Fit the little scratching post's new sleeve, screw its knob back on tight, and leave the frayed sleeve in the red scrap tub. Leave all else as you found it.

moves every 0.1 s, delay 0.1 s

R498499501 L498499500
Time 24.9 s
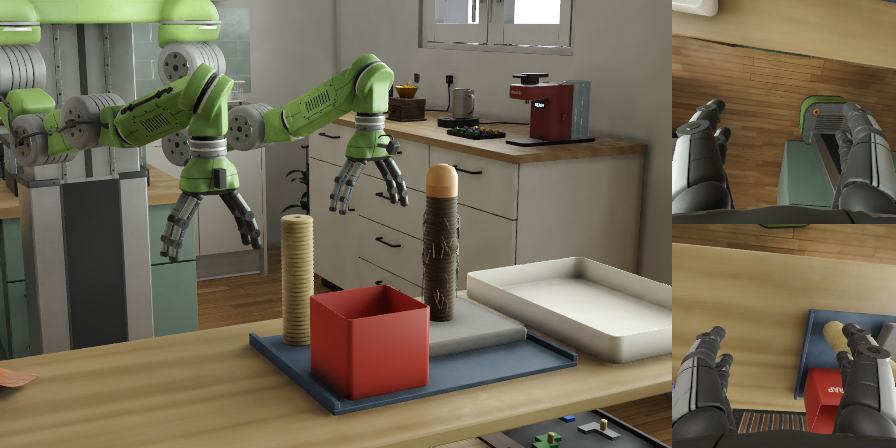C513 R449595627500600500585500553126t518426647i518574647m482574647r482426647e391548676 L518595717500600500415500447126t518574647i518426647m482426647r482574647e455560754

R498498501 L498497500
R498493501e501493499 L499492501e501494499
R499486501e501487499 L499486501e501488499
R499480501e501482499 L499480501e501482499
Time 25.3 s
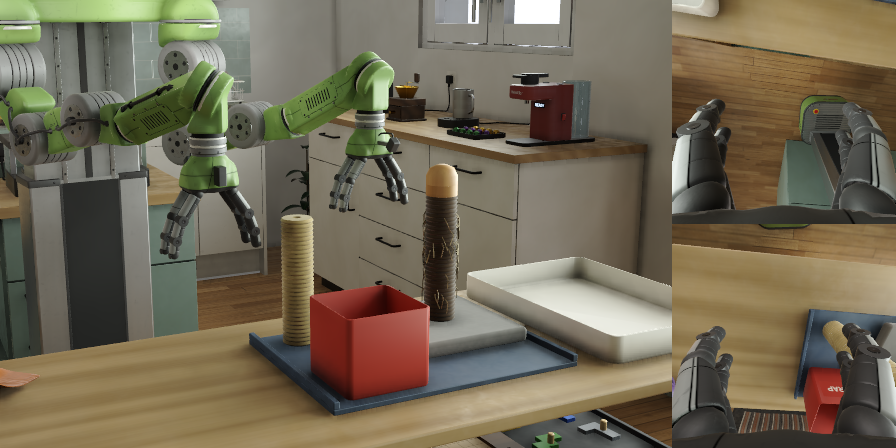C513 R449593627500600500585500553126t518426647i518574647m482574647r482426647e391547676 L518593717500600500415500447126t518574647i518426647m482426647r482574647e455558754

R498476501e501478498 L498476501e501478499
R498474500e501475498 L498474501e501476499
R498475500e501476498 L498475500e501476499
R498476500e501477499 L499476500e501477499
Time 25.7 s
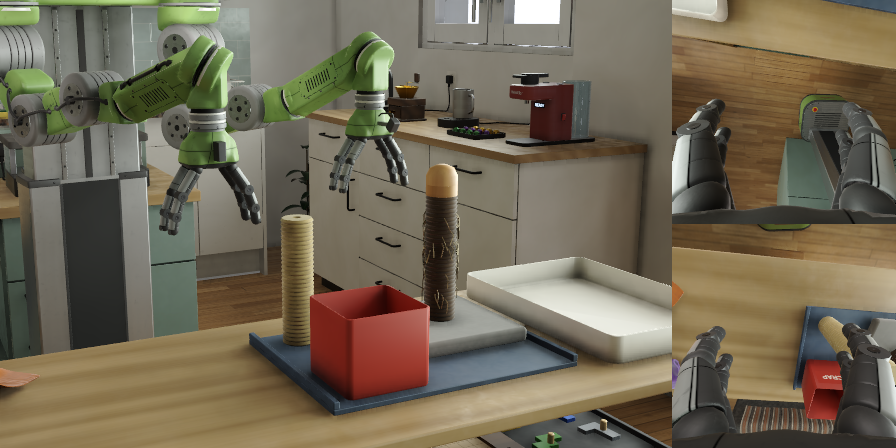C513 R449582627500600500585500553126t518426647i518574647m482574647r482426647e391537676 L518583717500600500415500447126t518574647i518426647m482426647r482574647e455549754

R498476500e501476499 L499475500e502477499
R498477501e501476499 L498476501e501478499
R498478501e501478499 L498477501e501479499
R498478501e501479499 L498478500e501480499
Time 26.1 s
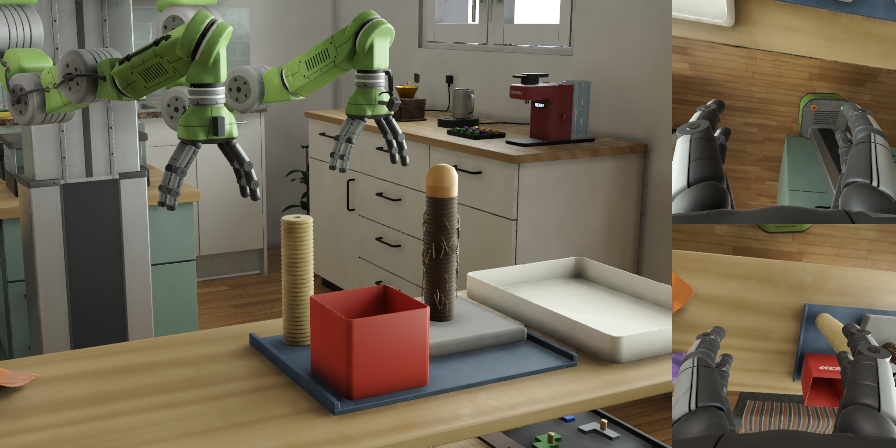C513 R449573627500600500585500553126t518426647i518574647m482574647r482426647e391527676 L518573717500600500415500447126t518574647i518426647m482426647r482574647e455539754

R498479501e501479499 L498479500e501480499
R498478500e501478499 L498479500e501480499
R498478500e501479499 L499478501e501480499
R498478501e501479499 L499478501e502480499
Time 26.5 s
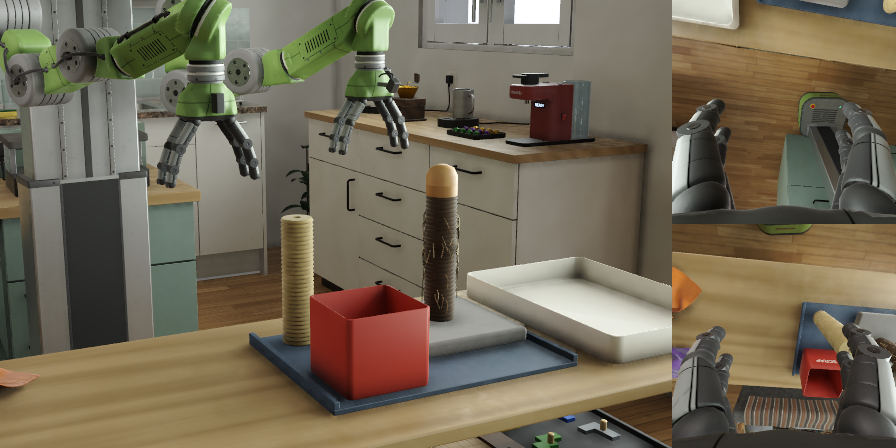C513 R449563627500600500585500553126t518426647i518574647m482574647r482426647e391518676 L518564717500600500415500447126t518574647i518426647m482426647r482574647e455530754

R498480501e501480499 L498479500e501480499
R499481501e501481499 L498481500e501482499
R498486501e500484499 L498485501e500486499
R498491501e500489499 L498491501e501491500
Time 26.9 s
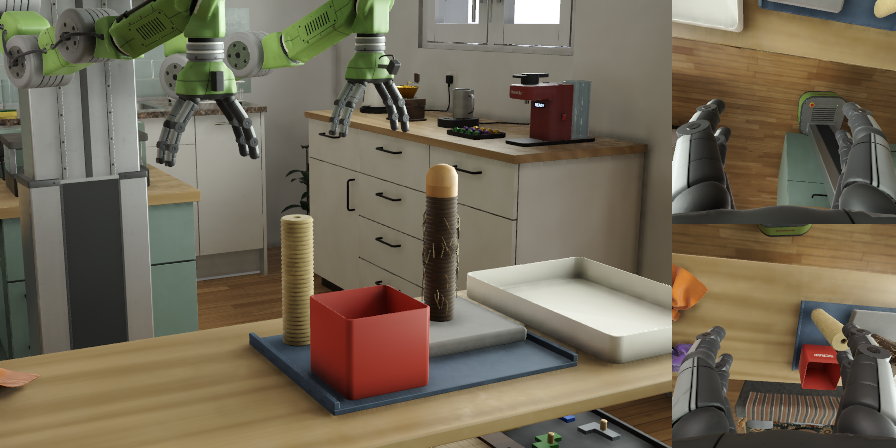C513 R449555627500600500585500553126t518426647i518574647m482574647r482426647e391510676 L518555717500600500415500447126t518574647i518426647m482426647r482574647e455521754

Re501497499
hold
Re501499499 Le501500499
hold
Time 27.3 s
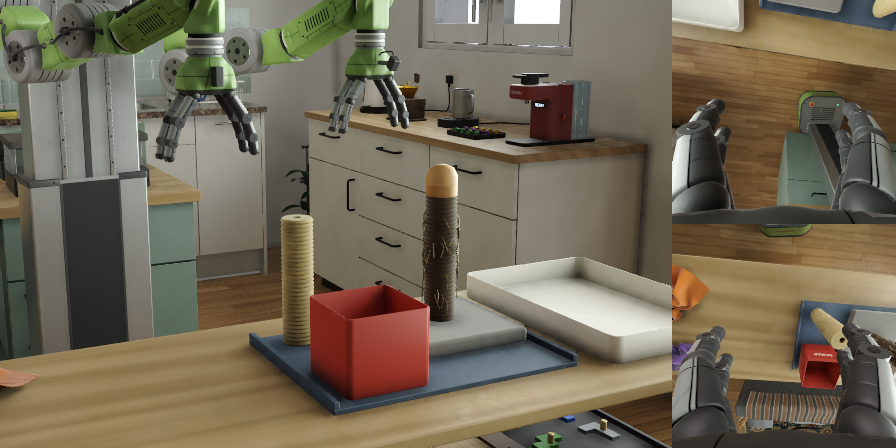C513 R449554627500600500585500553126t518426647i518574647m482574647r482426647e391507676 L518554717500600500415500447126t518574647i518426647m482426647r482574647e455519754

hold
B501502500
B506508499
B512517499
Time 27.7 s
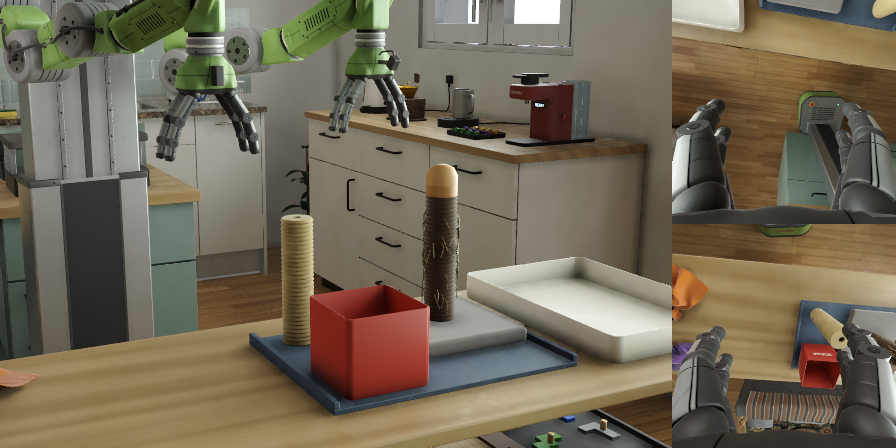C513 R449554627500600500585500553126t518426647i518574647m482574647r482426647e391507676 L518554717500600500415500447126t518574647i518426647m482426647r482574647e455519754

B518527498
B524535498
B529542497
B532547497
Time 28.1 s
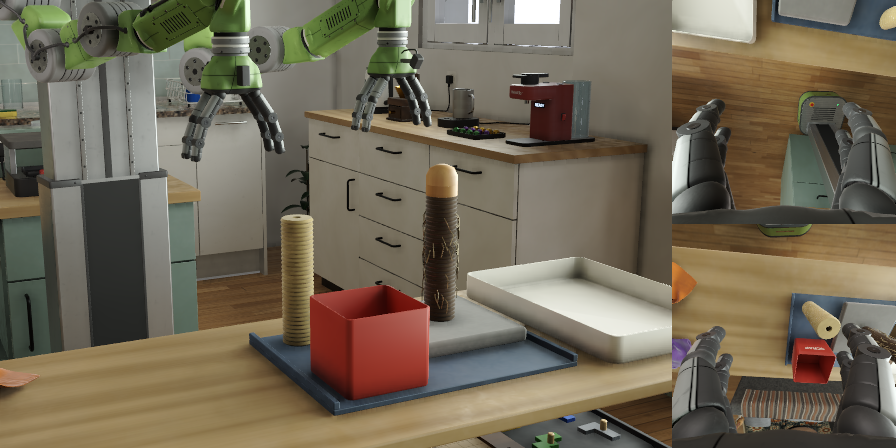C513 R462554626500600500585500552126t518426647i518574647m482574647r482426647e403507675 L532554715500600500415500448126t518574647i518426647m482426647r482574647e468519753

R500499501 B535552496
B537554496
B538556496
B537555496
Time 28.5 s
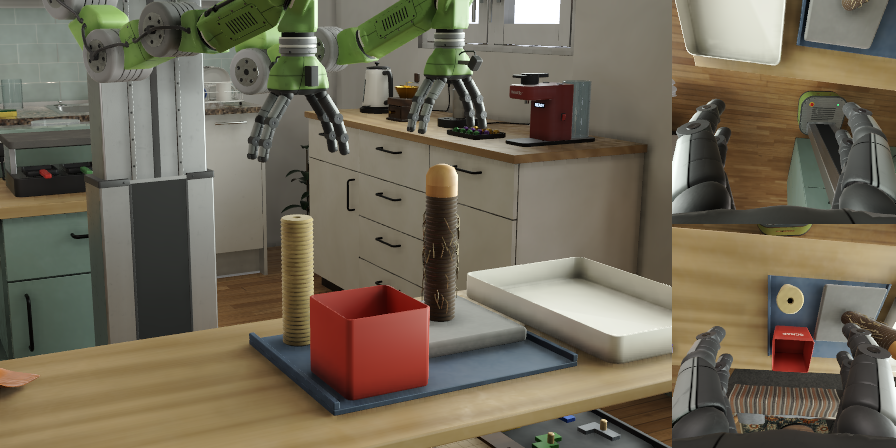C513 R489554624500600500586500551126t518426647i518574647m482574647r482426647e428507674 L559554713500600500414500449126t518574647i518426647m482426647r482574647e494519751

B536553496
B534549496
B531545497
B526538497
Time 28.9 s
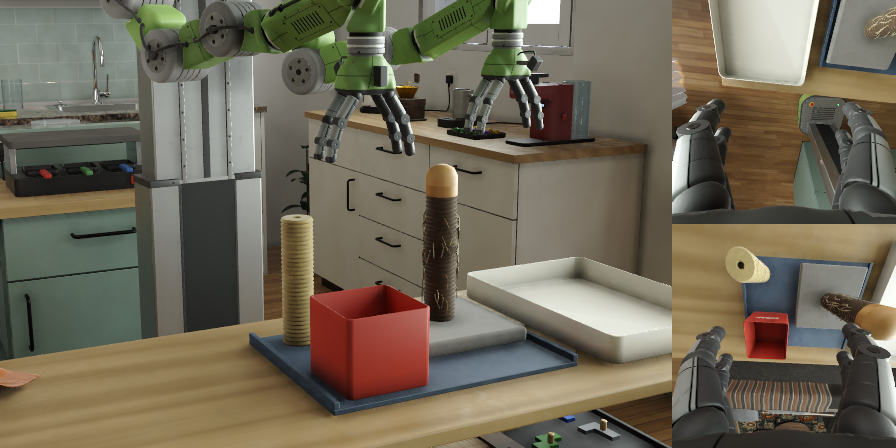C513 R515554621500600500586500550126t518426647i518574647m482574647r482426647e455507672 L587555709499600500414500450126t518574647i518426647m482426647r482574647e521519748

B521531498
B515522498
B509513499
hold
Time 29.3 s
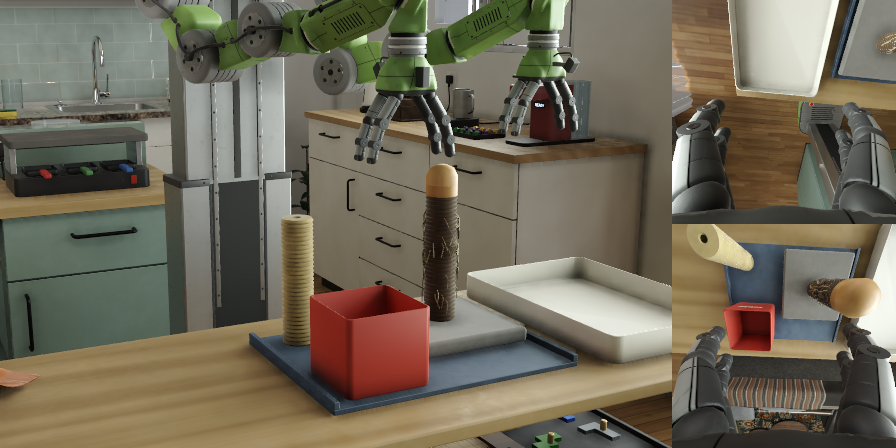C513 R529554620499600500587500550126t518426647i518574647m482574647r482426647e470507671 L601555707499600500413499450126t518574647i518426647m482426647r482574647e538519746

hold
R493502500t500501500i500499500m500499500r500501500 L495498499500504499500t500499500i500501500m500501500r500499500 B500500500
R493506499499499499500t500507500i500494500m500494500r500506500 L496500497500510499500t500493500i500507500m500507500r500493500
R491511495498498499500t500512500i500488500m500488500r500512500 L496503494501519499500t500488500i500512500m500512500r500488500
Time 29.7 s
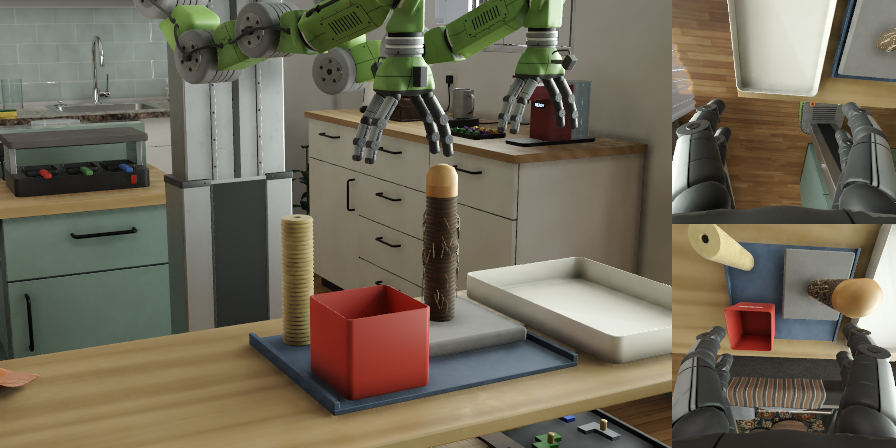C513 R527555619500600500587500550126t518427647i518573647m482573647r482427647e472508671 L599554707501600500411501454126t518573647i518427647m482427647r482573647e539519746

R486512491497498499500t500511500i500489500m500489500r500511500 L494504491501527499500t500489500i500511500m500511500r500489500
R475512487497498498500t500509499i500489499m500489499r500510499 L489502488501535498500t500491500i500511500m500511500r500489500
R466509485496497497500t500506500i500489500m500489500r500511500 L484499487501540497500t500494500i500511500m500511500r500489500
R461504483496497497500t500505500i500489500m500489500r500511500 L481497487501542496500t500495500i500511500m500511500r500489500
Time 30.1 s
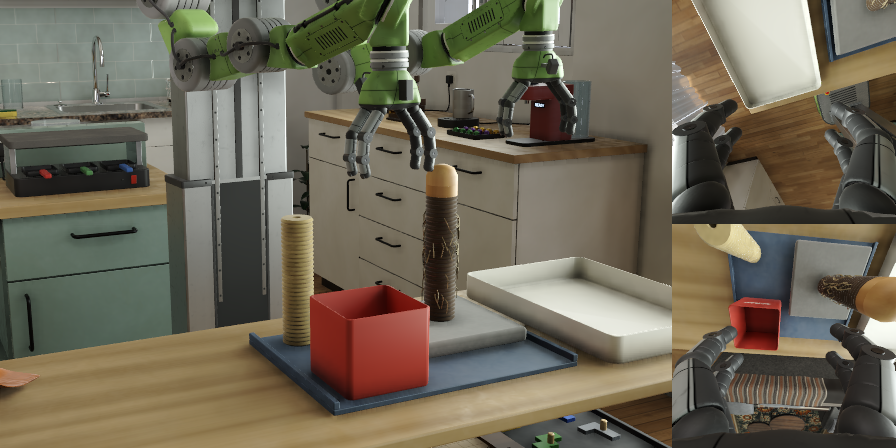C513 R520560615503600496585500553101t518441647i518558647m482558647r482442647e467514671 L598555702503600501400503496102t518559647i518441647m482441647r482559647e537520745

R460500482496497497500t500505500i500488500m500488500r500512500 L481498486501543496500t500495500i500511500m500511500r500489500
R465498484496497497500t500507500i500490500m500490500r500510500 L484499486501543497500t500493500i500510500m500510500r500490500
R473499487497498498500t500508500i500496500m500496500r500504500 L487500486501543497500t500492500i500504500m500504500r500496500
R483499491498499499500t500509500i500497500m500497500r500503500 L487501486501543497500t500492500i500504500m500504500r500496500
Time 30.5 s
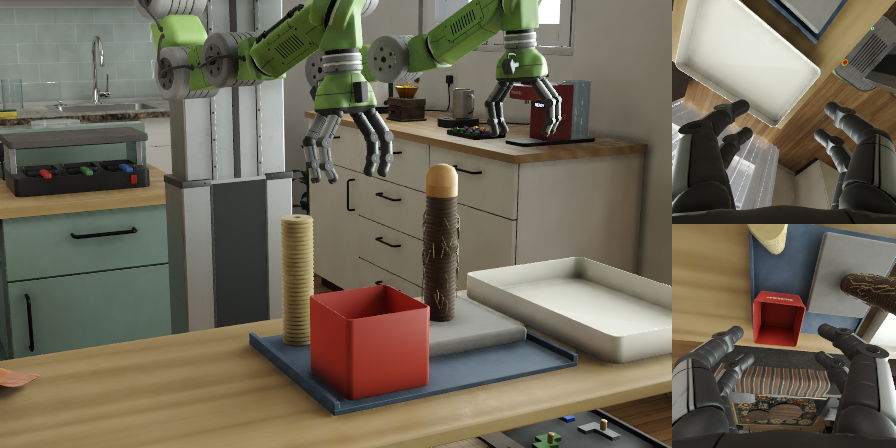C513 R505560607508599490582499557081t518448647i518545647m482545647r482455647e456520672 L590554696509600499418508557081t518552647i518454647m482454647r482546647e533523744

R490499495499499500500t500499500i500495500m500495500r500505500 L487501487501543497500t500502500i500502500m500502500r500498500
R494499498t500510500i500478497m500478497r500522497 L486500487501543497500t500495500i500516499m500516499r500484499
Rt500502500i500499500m500499500r500501500 L486499487501543497500t500500499i500501500m500501500r500499500
R498499501t500501500i500503500m500503500r500497500 L485499486501543497500t500495500
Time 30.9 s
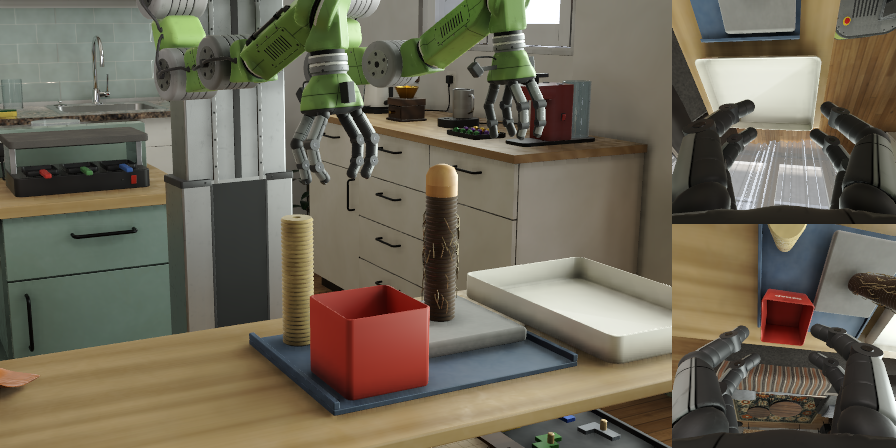C513 R501560605508599489582499557061t518457647i518533646m482533646r482467646e453521672 L585555689511599494469509595068t518547647i518463647m482463647r482537647e529526744

Rt500499500i500511501m500511501r500489501 L485499486502543497500t500497500
Rr500495500 L486500486502543496500
L486500486502543496500
L486499486503543496500
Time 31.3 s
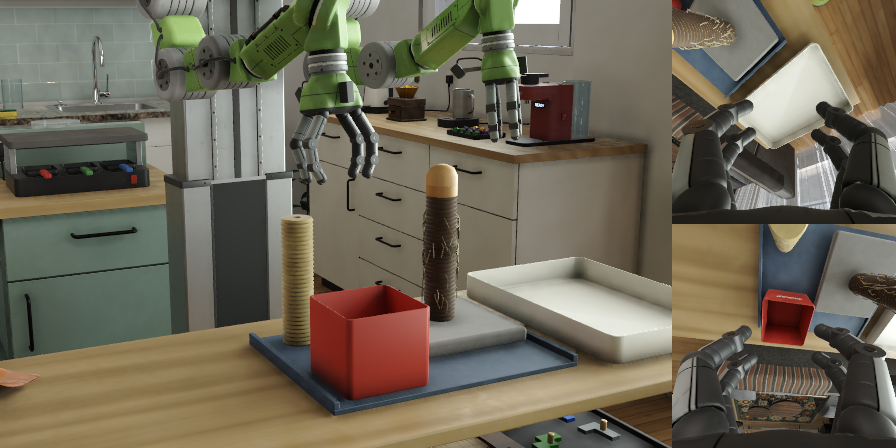C513 R501560605508599489582499557070t518456647i518542647m482542647r482458647e453521672 L579555683511599489533506594070t518543647i518457647m482457647r482543647e527526743

L486499486504543496500
L486499486504543496500
L486499487503543496500
L486499487503542496500
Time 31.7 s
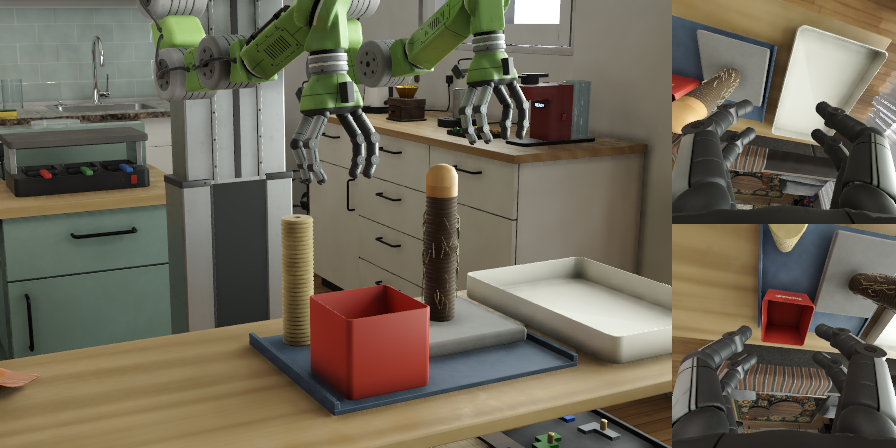C513 R501560605508599489582499557070t518457647i518543647m482543647r482457647e453521672 L573555676510599489583498556070t518543647i518457647m482457647r482543647e526526740

L486499486503543496500
L486500486503543496500
L486500486503543496500
L486499486503543496500
